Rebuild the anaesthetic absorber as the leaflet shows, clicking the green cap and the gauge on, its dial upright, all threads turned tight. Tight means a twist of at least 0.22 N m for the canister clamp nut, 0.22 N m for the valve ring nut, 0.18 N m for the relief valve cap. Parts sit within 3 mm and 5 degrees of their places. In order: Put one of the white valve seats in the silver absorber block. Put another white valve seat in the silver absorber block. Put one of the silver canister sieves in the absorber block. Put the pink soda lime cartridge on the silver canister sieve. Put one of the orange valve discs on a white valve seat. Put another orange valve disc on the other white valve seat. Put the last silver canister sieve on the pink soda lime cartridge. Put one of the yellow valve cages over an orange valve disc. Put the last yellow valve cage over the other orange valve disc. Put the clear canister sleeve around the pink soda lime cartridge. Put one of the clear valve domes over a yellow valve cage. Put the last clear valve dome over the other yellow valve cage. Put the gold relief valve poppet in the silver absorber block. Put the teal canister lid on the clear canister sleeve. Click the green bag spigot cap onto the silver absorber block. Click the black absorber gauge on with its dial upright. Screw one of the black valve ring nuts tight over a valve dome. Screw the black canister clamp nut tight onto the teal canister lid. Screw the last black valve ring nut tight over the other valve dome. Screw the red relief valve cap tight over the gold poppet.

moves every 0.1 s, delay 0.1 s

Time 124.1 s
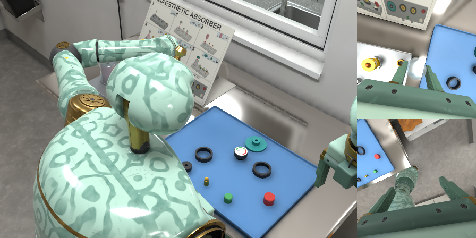C541 R582662372500600501555501416110e584634306 L497720535519597517571498429042e416668508

L454496529
L456499528
L459503526
L471509518
L485513509
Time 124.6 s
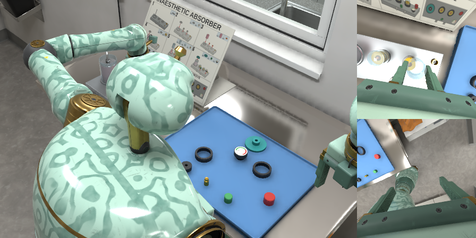C541 R582662372500600501555501416110e584634306 L475722549519597517571498429042e403662501

L494509503
hold
L500500500
hold
hold
L500502499
